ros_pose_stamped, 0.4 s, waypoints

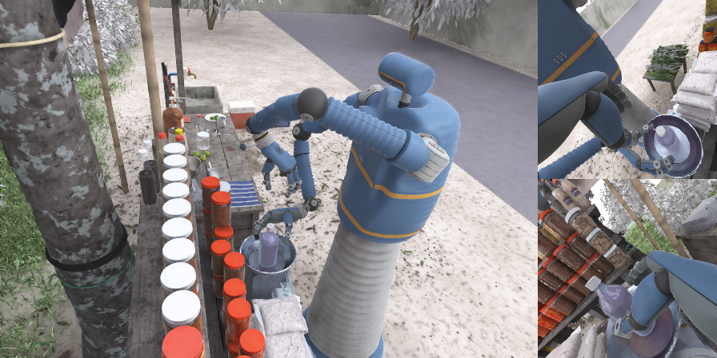R 509 -9 407, 35 90 -27, 93 -37 0, 128, tips 26 -2 198, 37 152 200, 7 152 200, -22 153 194. L 495 -8 700, -1 0 -100, 90 -43 -1, 72, tips 27 -26 198, 42 -124 200, 11 -123 199, -18 -65 106. Camera 682 1306 1624, -9 -83 -55, -100 6 7
right_pose: {position: {x: 0.5095, y: -0.0086, z: 0.4069}, orientation: {x: -0.659, y: -0.448, z: -0.498, w: 0.341}}
right_gripper: {position: 0.1280}
right_thumb: {thumb_x: 0.0263, thumb_y: -0.0022, thumb_z: 0.1979}
right_index: {index_x: 0.0371, index_y: 0.1517, index_z: 0.1998}
right_middle: {middle_x: 0.0067, middle_y: 0.1517, middle_z: 0.1998}
right_ring: {ring_x: -0.0216, ring_y: 0.1527, ring_z: 0.1939}
left_pose: {position: {x: 0.4953, y: -0.0077, z: 0.7004}, orientation: {x: -0.846, y: -0.533, z: 0.005, w: 0.001}}
left_gripper: {position: 0.0715}
left_thumb: {thumb_x: 0.0265, thumb_y: -0.0262, thumb_z: 0.1978}
left_index: {index_x: 0.0417, index_y: -0.1237, index_z: 0.1998}
left_middle: {middle_x: 0.0112, middle_y: -0.1235, middle_z: 0.1992}
left_ring: {ring_x: -0.0185, ring_y: -0.0646, ring_z: 0.1061}

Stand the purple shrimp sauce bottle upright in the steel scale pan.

right_pose: {position: {x: 0.4816, y: -0.0802, z: 0.4433}, orientation: {x: -0.657, y: -0.448, z: -0.500, w: 0.344}}
right_thumb: {thumb_x: 0.0264, thumb_y: -0.0020, thumb_z: 0.1979}
right_index: {index_x: 0.0371, index_y: 0.1520, index_z: 0.1998}
right_middle: {middle_x: 0.0068, middle_y: 0.1520, middle_z: 0.1998}
right_ring: {ring_x: -0.0215, ring_y: 0.1529, ring_z: 0.1939}
left_pose: {position: {x: 0.4953, y: -0.0079, z: 0.7006}, orientation: {x: -0.846, y: -0.533, z: 0.005, w: 0.002}}
left_gripper: {position: 0.0719}
left_thumb: {thumb_x: 0.0266, thumb_y: -0.0259, thumb_z: 0.1978}
left_index: {index_x: 0.0416, index_y: -0.1238, index_z: 0.1998}
left_middle: {middle_x: 0.0112, middle_y: -0.1235, middle_z: 0.1991}
left_ring: {ring_x: -0.0185, ring_y: -0.0645, ring_z: 0.1057}
